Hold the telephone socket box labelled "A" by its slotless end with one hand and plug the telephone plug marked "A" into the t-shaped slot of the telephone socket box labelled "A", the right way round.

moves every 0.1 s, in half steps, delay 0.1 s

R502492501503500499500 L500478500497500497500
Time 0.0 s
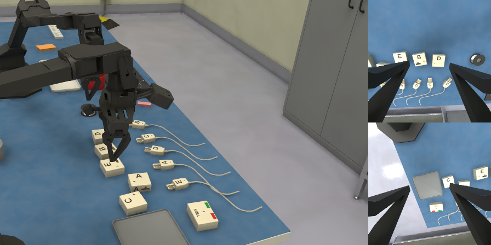C529 R480628443499600499471501596066 L450640531499600501471499596066

R505506516503512499500
R513528540501532498500
R520548569503554497500
R525560594503568497500
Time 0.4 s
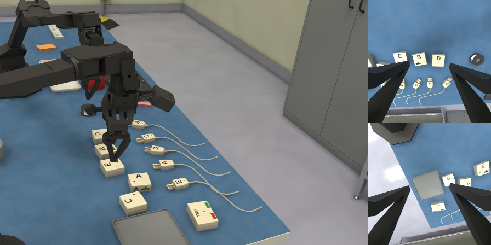C529 R481631447500600499487500599066 L450639531499600501471499596066

R530566604505576497500
R533572609505580497500
R536572614506582495500
R537576616506582495500
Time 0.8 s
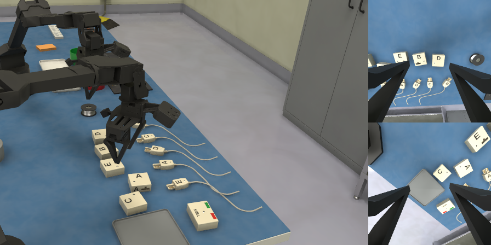C529 R486644463500600500534500594066 L450639531499600501471499596066

R534574618504582495500
R535572616503582497500
R532572611503580497500
R529572608505576497500
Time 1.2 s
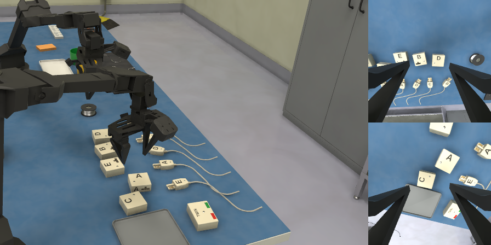C529 R490658481500600499575500567066 L450639531499600501471499596066

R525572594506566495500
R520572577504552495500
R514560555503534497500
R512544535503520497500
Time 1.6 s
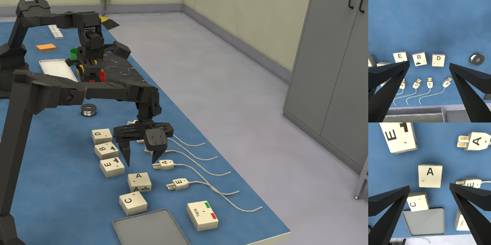C529 R493672493501600499593500538066 L450639531499600501471499596066

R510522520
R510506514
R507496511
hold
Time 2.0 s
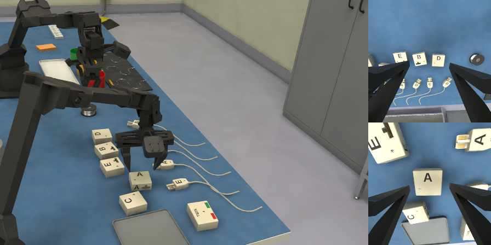C529 R493676495501600499594500534066 L450639531499600501471499596066

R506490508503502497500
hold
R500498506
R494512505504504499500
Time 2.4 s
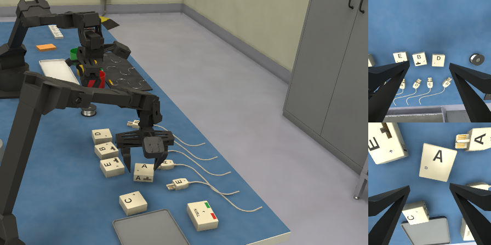C529 R494676495501600499594499533066 L450639531499600501471499596066

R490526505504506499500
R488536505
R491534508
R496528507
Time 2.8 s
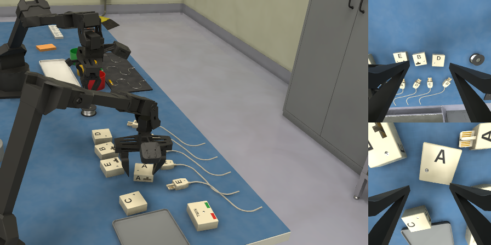C529 R493681495501600501595498530065 L450639531499600501471499596066

R494524506502500501481
R490524505
hold
hold
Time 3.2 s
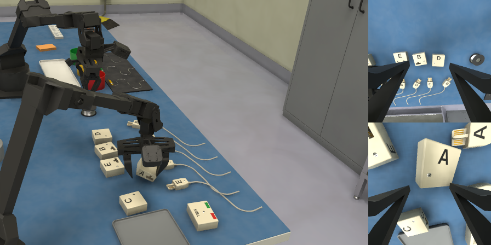C529 R495681495503600503596496528066 L450639531499600501471499596066

hold
hold
hold
hold
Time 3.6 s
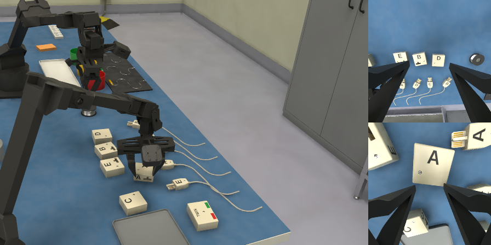C529 R495681496504600503596496528046 L450639531499600501471499596066

hold
hold
R491490516499502502520
R502462532502512501500
R509450553502524501500
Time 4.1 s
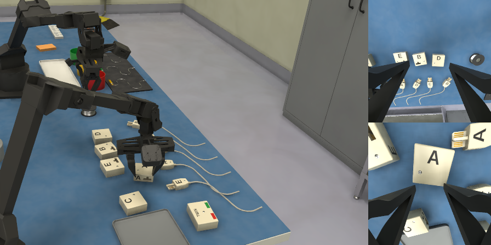C529 R495681496503600503596496528049 L450639531499600501471499596066

R508446568504532501500
R504462562502532501500
R501478549501524503500
R500486534502514501500
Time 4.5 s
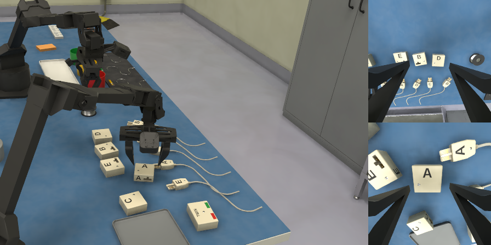C529 R495676504502600502600498510066 L450639531499600501471499596066

hold
hold
hold
R498502506503500499500
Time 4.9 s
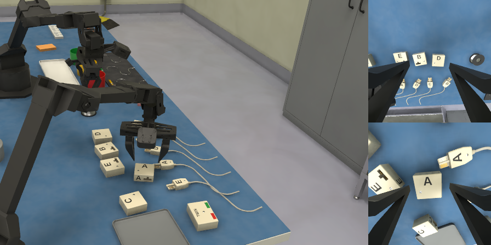C529 R495676506501600501600499505066 L450639531499600501471499596066

R494518505502500501500
R492532504
R492538504
R496532505
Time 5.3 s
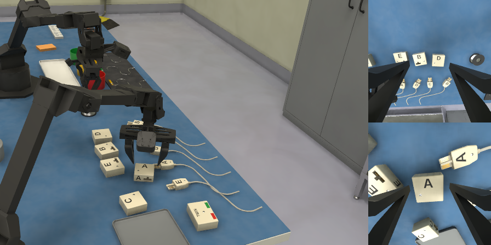C529 R495681506501600501600499505066 L450639531499600501471499596066

R498524506
hold
hold
hold
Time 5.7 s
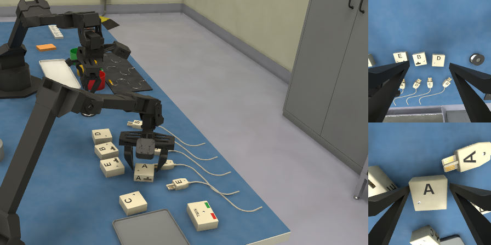C529 R495684506501600501600499505066 L450639531499600501471499596066

R499496504502500501480
hold
hold
R501492504
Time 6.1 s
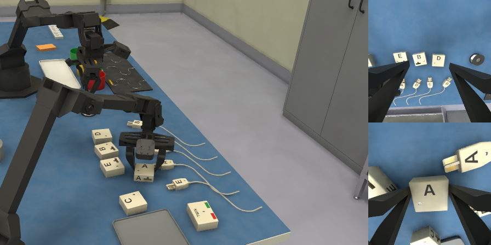C529 R494685506500600501600500505054 L450639531499600501471499596066

hold
hold
R495464503503498497500 L500480492498514487500
R485438500505494497500 L499480483499530477500
R461420486506482495500 L497490470499548464500
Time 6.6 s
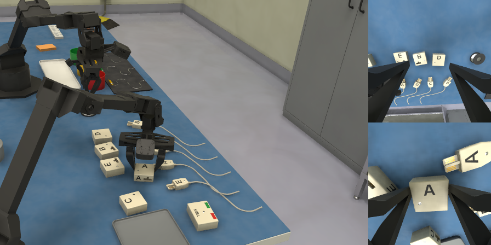C529 R494685506500600500600500506054 L451640531501600502474498597066

R435410473508468494500 L490492459497560455500
R404424457508456494500 L492496453493568448500
R383444446508448494500 L495506455490572446500
R372466439506444495500 L500510454486572445500
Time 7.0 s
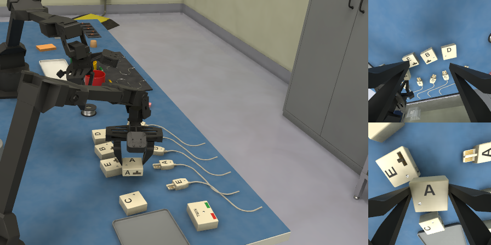C529 R483676500500600501597500523054 L450645524522598500508498600066

R375484438506444495500 L502510454481572446500
R386502441506450495500 L500510454475572446500
R404514447505456497500 L498508453470572449500
R429528459503468499500 L498506453466570454500
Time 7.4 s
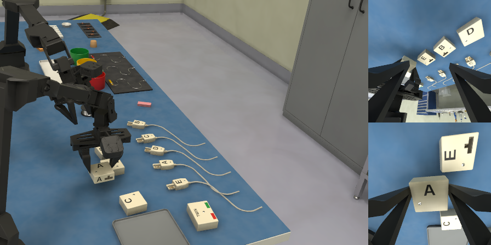C529 R461677489501600501584499554054 L450654516544586476552498585066

R455536469500476500500 L501506458464566460500
R476532484 L502512467470554470500
R489522494503494499512 L505516478475538480500
R496514501 L506504487483520488500
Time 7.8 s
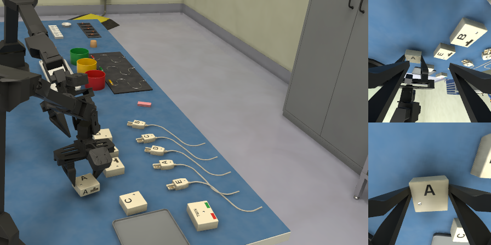C529 R456683484500600500578500562054 L449661510545575451577496564066

hold
hold
R499498502
L503492499
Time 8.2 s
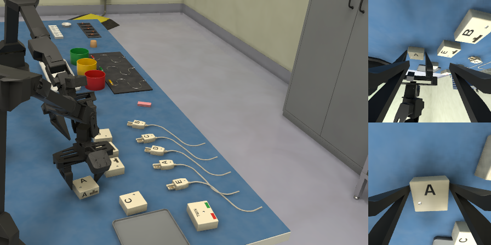C529 R455685484500600500578499562066 L449662509544571445580497560066

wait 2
R510464514507496498500
R525434527509492497496
R554422542509476497500
R581426557509460499491 L504490493497500497500
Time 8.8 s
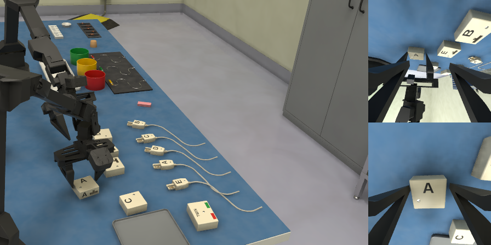C529 R458680486501600501574499567062 L449662509544571445580497560066

R613446569506440500500 L506490466495504496500
R632468579504428501496 L509492432494510494500
R644480587506420502500 L510502401490514491500
R648488588506416502497 L509516385490514491500
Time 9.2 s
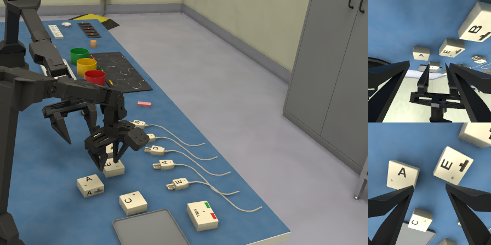C529 R476674498499600503541498591053 L450664503543570443582496557066

R644494587506418502500 L508530395490510493500
R639500584503422503500 L507532410492508493500
R627506576503430503500 L508522435
R611508566501438503500 L508510454
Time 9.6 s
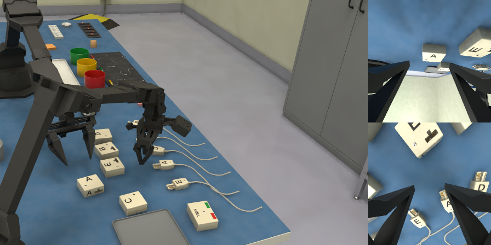C529 R499676511495600502495498600050 L451673489542568439585495553066

R584506552502452501500
R558500541503466499500 L506484481
R533492527504480499500
hold
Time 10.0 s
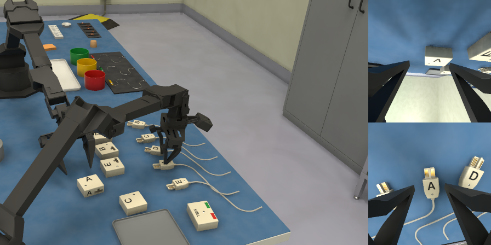C529 R509680517493600500472498596050 L452675487542568439585495553066

hold
hold
R505496512503498497494 L518484491495502496500
R503510518501494496500 L530492493495504496500
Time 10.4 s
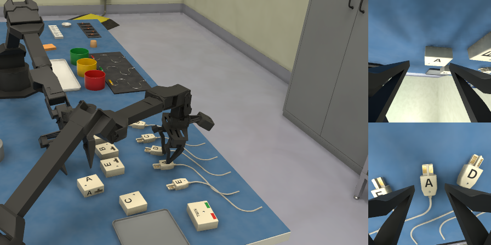C529 R510680518493600500470498595047 L452675486542568439585495552066

R500522515501494498500 L540502492495504496500
R497522510500494500500 L545508491494502498500
R498510506 L539506489
R501500504 L528502486
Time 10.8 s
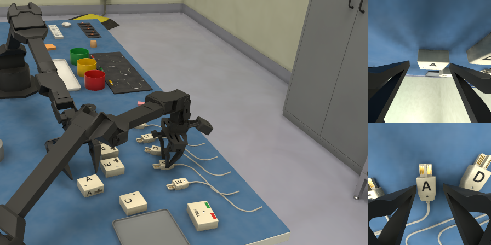C529 R510685519492600499468499595044 L457680486540568438587494550066

hold
L511484487
hold
R501490504503500499477 L507476492493500496480
